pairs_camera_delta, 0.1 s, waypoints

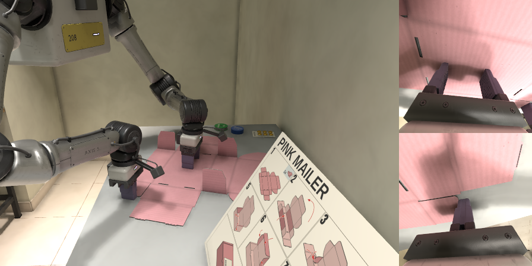R -195 169 818, 0 92 38, -25 37 -89, 0. L -29 90 998, -5 92 39, -25 37 -89, 66. Base. Camera 483, 0 -92 -38

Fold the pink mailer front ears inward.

R: position x=+3 y=-30 z=-2 rotation rx=+1.5 ry=+0.0 rz=-0.3 grip=+5 | L: position x=-1 y=+11 z=+6 rotation rx=+0.2 ry=-0.2 rz=+0.6 grip=+1 | base forward=+0 left=+0 turn_left=+0.0
